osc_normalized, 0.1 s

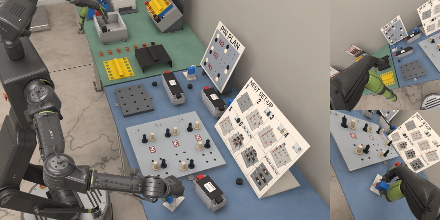R 312 -645 51, 0 1 -100, 95 32 0, 18, tips 15 30 124, 24 62 125, 6 63 125, -10 41 64, -21 39 58. L 359 35 434, 0 0 -100, -100 0 0, 96, tips 15 12 123, 21 -106 124, 4 -106 125, -13 -107 122, -28 -104 102. Base. Camera -74 -1247 1174, 38 62 -69, 85 -53 0

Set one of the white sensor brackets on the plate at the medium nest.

[0.001, 0.000, 0.015, 0.000, 0.000, 0.000, 0.95, 0.000, 0.000, 0.000, 0.000, 0.000, 0.000, 0.000, 0.000, 0.000, 0.000, 0.000, -0.011, 0.004, 0.000, -0.011, 0.000, 0.000, 0.000, 0.000, 0.000, 0.000, -1.00, 0.000, 0.000, 0.000, 0.000, 0.000, 0.000, 0.000, 0.000, 0.000, 0.000, 0.000, 0.000, 0.000, 0.000, 0.000, 0.000, 0.000, 0.000]
